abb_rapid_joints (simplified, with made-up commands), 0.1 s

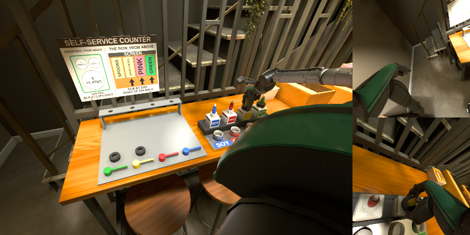R joints 49 107 -77 74 89 -34 33, 278 -791 111, 0 -1 -100, 57 -82 1, 32, tips 10 22 124, 25 70 125, 6 69 125, -10 42 56, -22 41 51. L joints 23 118 24 99 117 -92 19, 325 375 537, 0 0 -100, -100 0 0, 96, tips 15 12 123, 21 -106 124, 4 -106 125, -13 -107 122, -28 -104 102. Torso joints 400. Base. Head -45 36. Camera 67 -62 524, 57 -57 -59, -71 -71 1
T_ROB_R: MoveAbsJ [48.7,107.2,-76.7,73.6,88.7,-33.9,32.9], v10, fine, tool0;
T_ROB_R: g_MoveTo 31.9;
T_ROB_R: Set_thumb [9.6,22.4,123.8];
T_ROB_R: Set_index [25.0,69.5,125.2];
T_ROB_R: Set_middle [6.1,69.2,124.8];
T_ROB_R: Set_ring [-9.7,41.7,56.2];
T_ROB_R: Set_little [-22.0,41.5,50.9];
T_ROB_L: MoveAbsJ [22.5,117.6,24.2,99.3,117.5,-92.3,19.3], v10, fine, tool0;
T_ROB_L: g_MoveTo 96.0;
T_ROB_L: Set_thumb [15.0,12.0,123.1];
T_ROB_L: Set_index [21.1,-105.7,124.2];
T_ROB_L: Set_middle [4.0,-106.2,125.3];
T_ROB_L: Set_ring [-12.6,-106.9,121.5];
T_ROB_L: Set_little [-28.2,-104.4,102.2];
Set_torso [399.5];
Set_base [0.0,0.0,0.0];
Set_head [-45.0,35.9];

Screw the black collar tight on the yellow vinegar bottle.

T_ROB_R: MoveAbsJ [48.5,107.1,-76.4,73.7,88.2,-34.2,33.9], v20, fine, tool0;
T_ROB_R: g_MoveTo 16.9;
T_ROB_R: Set_thumb [23.3,49.9,115.3];
T_ROB_R: Set_index [21.8,56.2,122.0];
T_ROB_R: Set_middle [5.3,56.3,120.3];
T_ROB_R: Set_ring [-10.3,43.5,55.5];
T_ROB_R: Set_little [-21.7,41.7,50.7];
T_ROB_L: MoveAbsJ [22.4,117.7,24.3,99.3,117.5,-92.3,19.3], v20, fine, tool0;
Set_base [-0.1,0.1,0.0];
